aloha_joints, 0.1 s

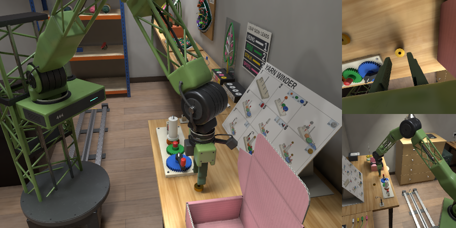R joints 10 44 95 0 40 -50, 895 -146 44, 0 0 -100, 64 -77 0, 39. Torso joints 585. Base. Camera 1128 -697 580, -45 75 -48, 86 51 0
[0.175, 0.772, 1.667, 0.005, 0.705, -0.871, 0.37, 0.585, 0.000, 0.000, 0.000]

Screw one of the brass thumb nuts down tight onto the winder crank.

[0.174, 0.783, 1.668, -0.006, 0.687, -0.949, 0.37, 0.586, 0.000, 0.000, 0.000]
